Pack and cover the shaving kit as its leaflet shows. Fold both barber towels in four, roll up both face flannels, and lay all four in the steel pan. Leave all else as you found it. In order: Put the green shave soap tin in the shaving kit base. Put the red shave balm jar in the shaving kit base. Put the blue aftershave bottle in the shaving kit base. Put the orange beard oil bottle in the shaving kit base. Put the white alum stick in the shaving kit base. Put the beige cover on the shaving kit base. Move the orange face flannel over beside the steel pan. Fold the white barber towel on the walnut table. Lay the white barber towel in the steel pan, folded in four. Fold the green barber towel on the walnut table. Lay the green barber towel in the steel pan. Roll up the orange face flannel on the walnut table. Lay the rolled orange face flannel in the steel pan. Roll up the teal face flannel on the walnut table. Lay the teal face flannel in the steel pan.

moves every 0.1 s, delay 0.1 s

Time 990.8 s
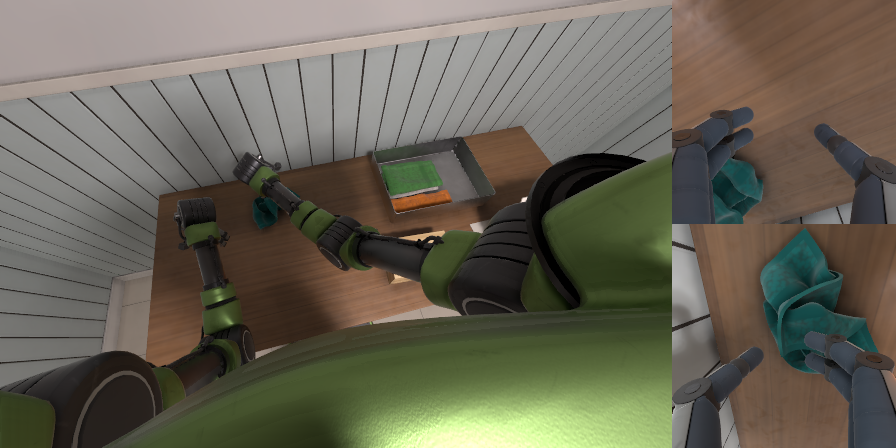C564 R431691380497600509532510406040t500471645i512528647m488528646e504633301 L394690328500600500405500531059t500539646i512462646m488462647e438652242

R501515500
R502516500
R502514500
R501512499
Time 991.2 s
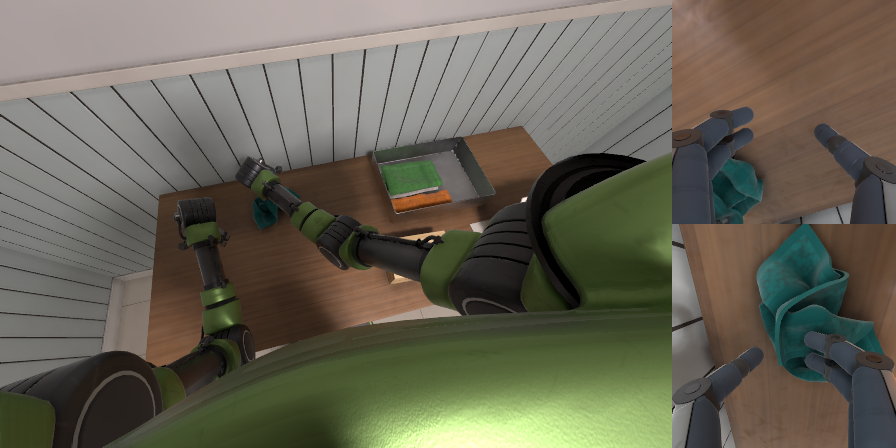C564 R431696380497600509532510406040t500471645i512528647m488528646e504633301 L394690328500600500405500531059t500539646i512462646m488462647e438652242

R501509499
hold
hold
R501501499
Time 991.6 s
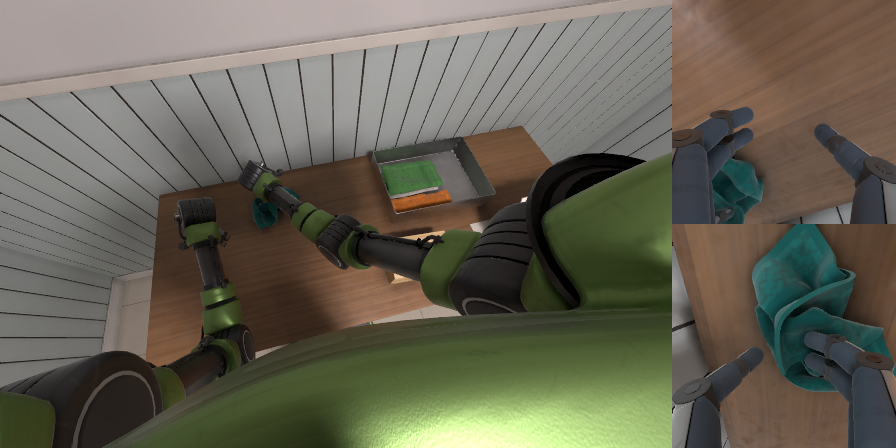C564 R431699380497600509532510406040t500471645i512528647m488528646e503632301 L394690328500600500405500531059t500539646i512462646m488462647e438652242

hold
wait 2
Ri500499500
Rt500505499i500495499m500496499
Rt500502500i500498500m500498500
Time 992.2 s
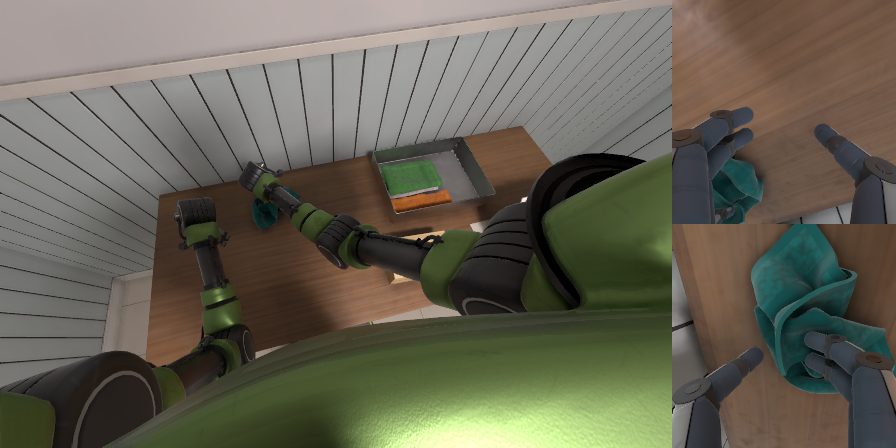C564 R431699380497600509532510406040t500471645i512528647m488528646e503632301 L394690328500600500405500531059t500539646i512462646m488462647e438652242

Rt500507498i500494498m500494499
Rt500502501i500498500m500498501
Rt500503500i500497500m500498500
Rt500509498i500492499m500493499
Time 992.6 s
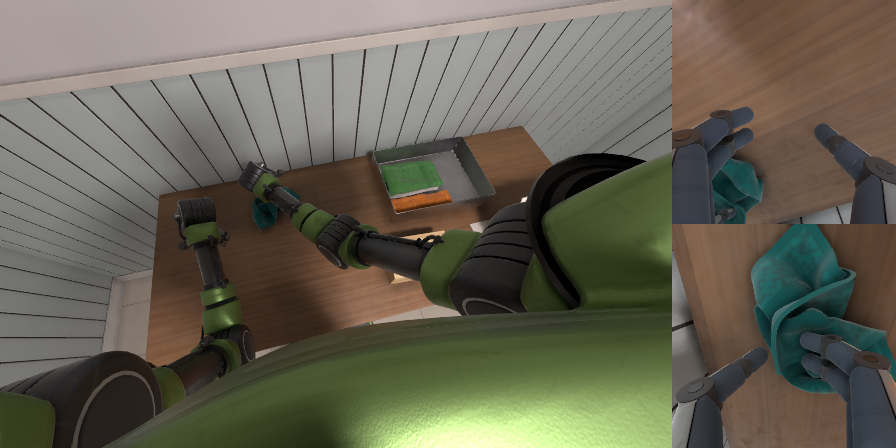C564 R431699380497600509532510406030t500476645i512523646m488524646e503632301 L394690328500600500405500531059t500539646i512462646m488462647e438652242

Rt500499500i500500501m500499500
Rt500500501i500499501m500499501
Rt500502500i500498500m500498500
Rt500499501i500501500m500500501
